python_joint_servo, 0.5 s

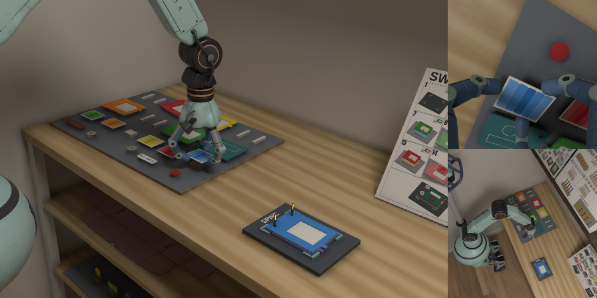R joints 13 34 108 3 30 -104, 445 -115 38, 0 -1 -100, 3 100 -1, 51, tips 0 -34 137, 29 16 135, -29 16 136. Torso joints 272. Base. Camera -264 -878 580, 64 62 -44, 70 -71 2
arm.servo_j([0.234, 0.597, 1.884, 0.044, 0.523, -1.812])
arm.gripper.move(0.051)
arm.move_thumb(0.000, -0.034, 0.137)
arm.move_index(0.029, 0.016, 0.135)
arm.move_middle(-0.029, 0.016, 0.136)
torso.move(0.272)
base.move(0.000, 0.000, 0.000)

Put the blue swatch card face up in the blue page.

arm.servo_j([0.364, 0.543, 1.844, 0.069, 0.621, -1.959])
arm.gripper.move(0.036)
arm.move_thumb(0.000, -0.033, 0.137)
arm.move_index(0.026, 0.016, 0.135)
arm.move_middle(-0.026, 0.015, 0.135)
